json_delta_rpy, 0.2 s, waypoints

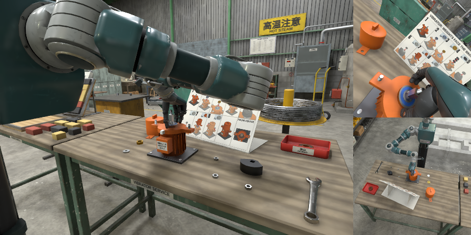R 486 -55 985, 1 1 -100, 100 -1 1, 64, tips 15 8 124, 23 85 126, 7 88 125, -10 41 63, -22 40 56. Base. Camera -159 -489 1190, 82 53 -23, 53 -85 -4

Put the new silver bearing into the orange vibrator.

{"arm": {"position": {"x": 0.6, "y": 0.5, "z": 15.2}, "grip": 0.62, "thumb": {"thumb_x": -0.1, "thumb_y": 2.0, "thumb_z": 0.0}, "index": {"index_x": 0.0, "index_y": -1.2, "index_z": 0.0}, "middle": {"middle_x": 0.0, "middle_y": -3.2, "middle_z": 0.0}, "ring": {"ring_x": 0.0, "ring_y": 0.3, "ring_z": 1.7}, "little": {"little_x": 0.1, "little_y": -0.2, "little_z": 2.0}}, "base": {"forward": 0.0, "left": -0.1, "turn_left": 0.0}}
